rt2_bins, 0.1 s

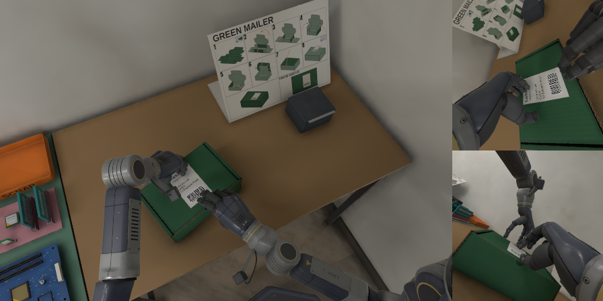R 512 11 108, 80 21 -56, 54 14 83, 18, tips 15 30 124, 24 63 125, 6 63 125, -10 40 66, -22 39 59. L 621 52 99, -4 10 -99, -40 91 11, 57, tips 15 -12 124, 21 -84 125, 4 -83 125, -12 -82 122, -28 -84 110. Base. Camera 268 109 883, 39 -26 -88, -56 -83 -1

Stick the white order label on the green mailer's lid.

0 121 120 134 127 131 123 107 128 124 128 128 132 128 128 132 128 128 128 128 128 128 128 122 127 132 128 128 129 96 128 128 128 128 128 128 128 129 128 128 128 128 128 128 128 128 128 128
